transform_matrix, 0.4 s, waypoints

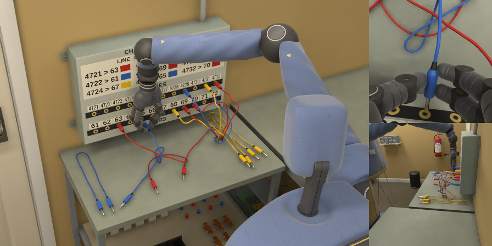R 932 -36 133, 5 0 -100, -6 100 -1, 9, tips 0 -15 176, 15 17 177, -15 16 177. Base. Camera -484 616 1312, 69 -40 -60, -48 -88 3
matrix: -0.997 -0.059 0.053 0.932 -0.059 0.998 -0.003 -0.036 -0.052 -0.006 -0.999 0.133; gripper: 0.009; thumb: 0.000 -0.015 0.176; index: 0.015 0.017 0.177; middle: -0.015 0.016 0.177
base: 0.000 0.000 0.000

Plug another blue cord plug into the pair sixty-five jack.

matrix: -0.997 -0.060 0.054 0.948 -0.061 0.998 -0.003 -0.038 -0.054 -0.007 -0.999 0.134; gripper: 0.000; thumb: 0.000 0.000 0.169; index: 0.015 0.005 0.173; middle: -0.015 0.004 0.173
